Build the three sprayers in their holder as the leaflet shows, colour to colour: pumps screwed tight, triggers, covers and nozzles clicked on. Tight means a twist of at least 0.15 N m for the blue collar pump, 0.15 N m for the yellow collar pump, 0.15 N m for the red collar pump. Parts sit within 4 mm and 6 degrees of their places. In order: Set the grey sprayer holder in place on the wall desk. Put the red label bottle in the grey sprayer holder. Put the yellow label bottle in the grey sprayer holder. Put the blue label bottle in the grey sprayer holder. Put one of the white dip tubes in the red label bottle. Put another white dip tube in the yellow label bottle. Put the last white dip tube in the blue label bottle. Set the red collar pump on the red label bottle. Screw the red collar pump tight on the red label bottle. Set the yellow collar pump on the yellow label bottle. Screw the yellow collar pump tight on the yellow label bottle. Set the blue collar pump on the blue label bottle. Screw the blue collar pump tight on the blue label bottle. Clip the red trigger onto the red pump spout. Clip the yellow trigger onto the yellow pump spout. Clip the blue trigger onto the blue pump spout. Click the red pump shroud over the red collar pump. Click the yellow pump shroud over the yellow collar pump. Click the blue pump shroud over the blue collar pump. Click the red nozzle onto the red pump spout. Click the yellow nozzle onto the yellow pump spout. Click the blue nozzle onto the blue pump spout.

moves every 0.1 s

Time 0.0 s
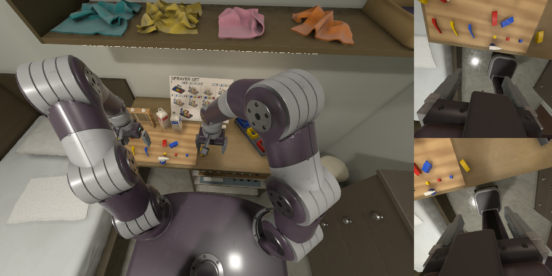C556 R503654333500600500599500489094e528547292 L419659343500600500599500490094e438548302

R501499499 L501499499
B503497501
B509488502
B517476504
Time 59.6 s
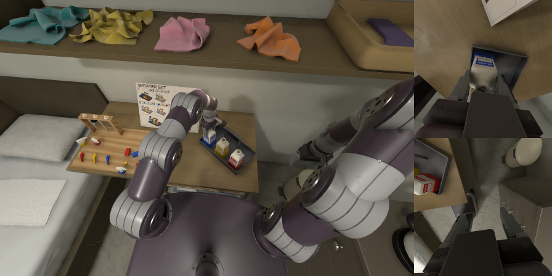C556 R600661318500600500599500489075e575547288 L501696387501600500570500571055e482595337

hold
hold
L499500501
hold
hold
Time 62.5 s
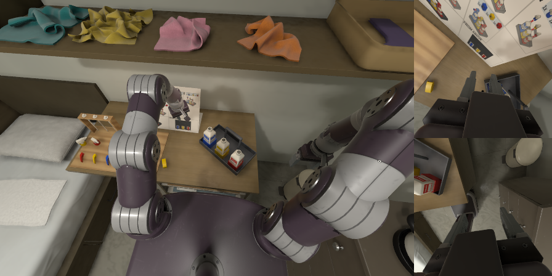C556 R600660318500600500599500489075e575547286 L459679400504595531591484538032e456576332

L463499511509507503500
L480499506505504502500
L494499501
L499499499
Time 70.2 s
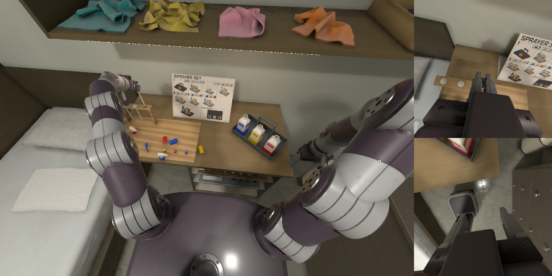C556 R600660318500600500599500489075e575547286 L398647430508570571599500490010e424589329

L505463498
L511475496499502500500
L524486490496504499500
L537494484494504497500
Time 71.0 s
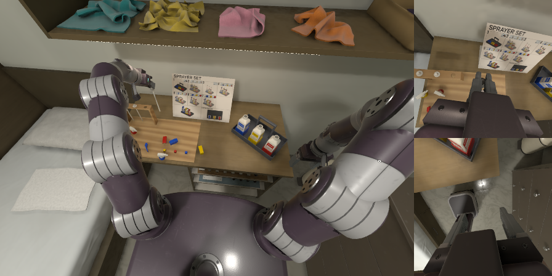C556 R600660318500600500599500489075e575547287 L427639419520578559597493477010e435571323

L549501479493508498500
L549501479493508498500
L549501479494508498500
L549500479495509499500
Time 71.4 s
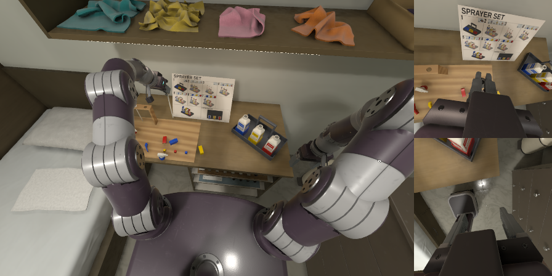C556 R600660318500600500599500489075e575547287 L446639412527582550594489469010e444565320

L549500479496510499500
L549500479496510499500
L549500479496510499500
L549500480497510499500
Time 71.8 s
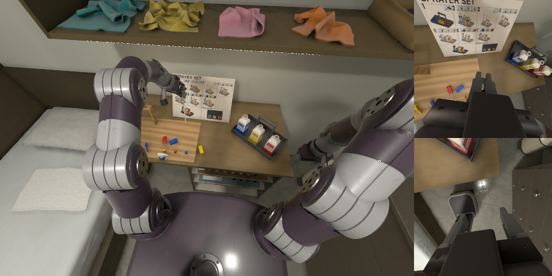C556 R600660318500600500599500489075e575547287 L471640402535585540588486455010e452561317

L549500480498510500500
L548500480498510500500
L548499481498511500500
L548499481498511500500
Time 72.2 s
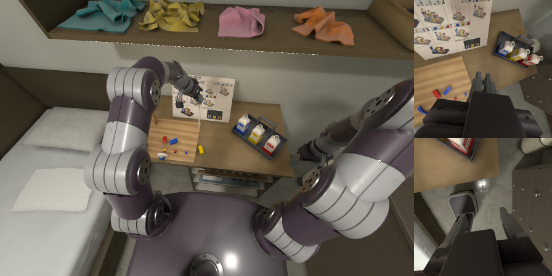C556 R600660318500600500599500489075e575547287 L492640395539586532580485442010e461559314

L548499481499511499500
L549499482500511499500
L549499483501511499500
L548499483501511499500
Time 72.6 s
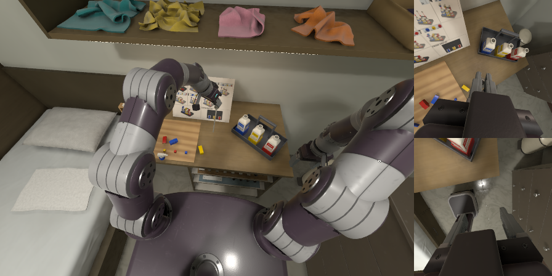C556 R600660318500600500599500489075e575547287 L514640387544586525569485430010e469559313

L548499483501511499500
L549498485502511499500
L549498486503510498500
L549498486503510498500
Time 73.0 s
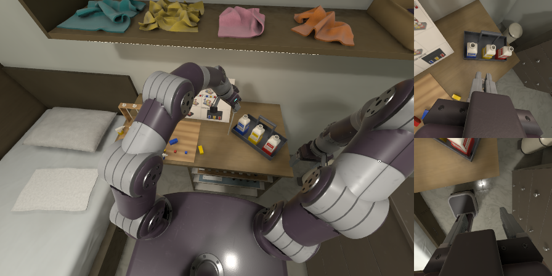C556 R600661318500600500599500489075e575547287 L536640381548585520557487419010e478561313

L549498487503510498500
L550497488504509497500
L550497489505509496500
L550497490505509496500
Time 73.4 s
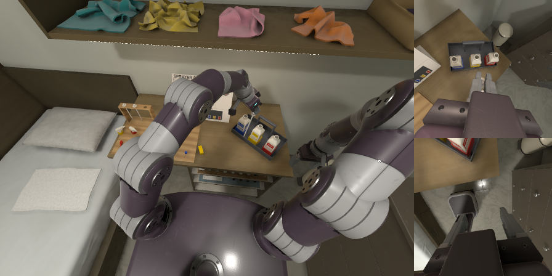C556 R600661318500600500599500489075e575547287 L558639377554583518545490411010e488566313

L550496491505508495500
L551496492506508494500
L551496493507508494500
L551496494507507493500
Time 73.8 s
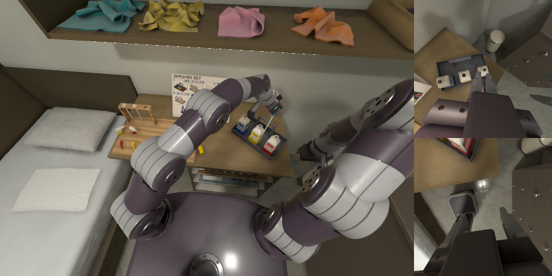C556 R600661318500600500599500489075e574547287 L581638374561577518533495406010e499574313

L548497494507506492500
L541499495506505493500
L527502497504503495500
L513505498
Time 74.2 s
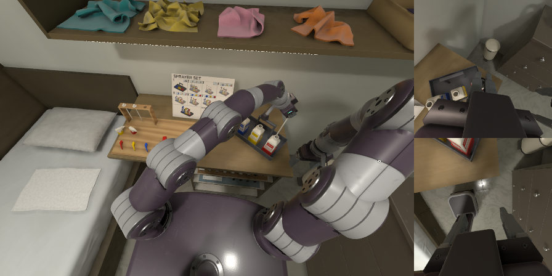C556 R600661318500600500599500489075e574547287 L595639372567572519527500404010e507584314

L504504499501501498500
L500502499
hold
hold
hold
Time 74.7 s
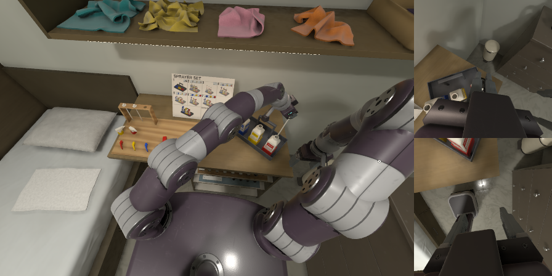C556 R600661318500600500599500489075e574547287 L597640372568571519526500404010e508586314

hold
L498499499
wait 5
L497499498
hold
hold
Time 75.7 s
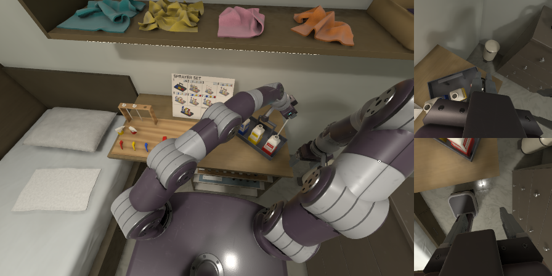C556 R600661318500600500599500489075e574547287 L597640372568570519526500404010e507585314

hold
L500503500
L501508501
L501511501
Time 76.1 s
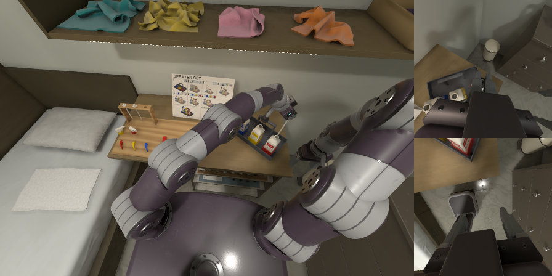C556 R600661318500600500599500489075e574547287 L597642372568571518526500404010e508587315

L499515500
L498523499
L498531499
L499537499
